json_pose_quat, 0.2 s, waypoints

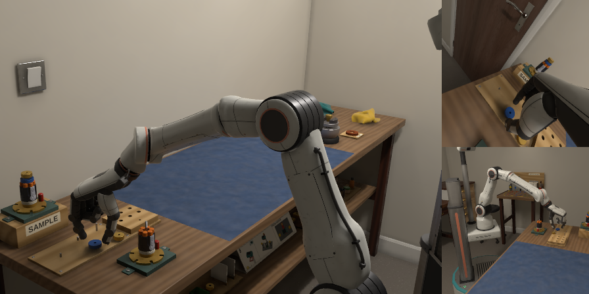R 584 -413 46, 3 -1 -100, 94 -34 3, 25, tips 21 34 176, 21 99 178, 9 62 105, -14 57 93, -31 55 85. Base. Camera 380 789 703, -9 -94 -33, -100 8 3
{"arm": {"position": [0.584, -0.413, 0.046], "rotation": [0.013, 0.817, 0.576, 0.008], "gripper": 0.025, "thumb": [0.021, 0.034, 0.176], "index": [0.021, 0.099, 0.178], "middle": [0.009, 0.062, 0.105], "ring": [-0.014, 0.057, 0.093], "little": [-0.031, 0.055, 0.085]}, "base": [0.000, 0.000, 0.000]}

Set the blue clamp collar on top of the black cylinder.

{"arm": {"position": [0.584, -0.413, 0.031], "gripper": 0.026, "little": [-0.030, 0.055, 0.085]}}
